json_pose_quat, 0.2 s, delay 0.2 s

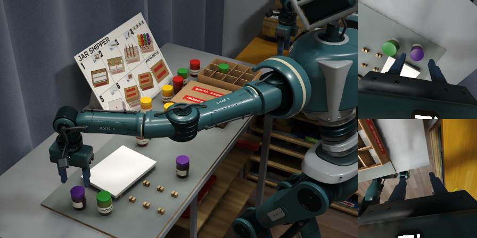R 383 -290 125, 0 0 -100, 26 -96 0, 60. L 330 751 114, 1 0 -100, 86 51 1, 59. Base. Camera -685 1323 1120, 59 -57 -58, -70 -72 0
{"right": {"position": [0.383, -0.290, 0.125], "rotation": [0.001, 0.991, 0.134, 0.000], "gripper": 0.060}, "left": {"position": [0.330, 0.751, 0.114], "rotation": [0.003, 0.494, 0.870, 0.001], "gripper": 0.059}, "base": [0.000, 0.000, 0.000]}

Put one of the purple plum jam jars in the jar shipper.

{"left": {"position": [0.331, 0.749, 0.078]}}
